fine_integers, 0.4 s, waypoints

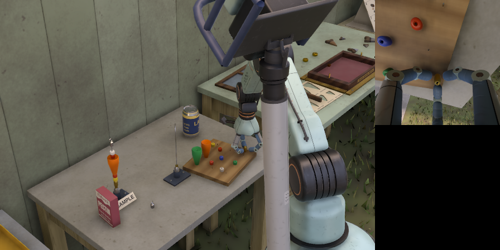R 479 -295 23, 0 0 -100, -4 -100 0, 24, tips 0 -20 133, 17 10 132, -17 10 132. Base. Camera -591 917 1119, 65 -56 -52, -66 -75 -2
47941,-29523,2320,31379,-701,-41,2431,0,-2023,13268,1732,1024,13199,-1730,1028,13197,0,0,0

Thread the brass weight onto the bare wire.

47947,-29513,1932,31376,-704,-17,1569,0,-1423,13268,1332,824,13299,-1430,828,13297,-80,0,0
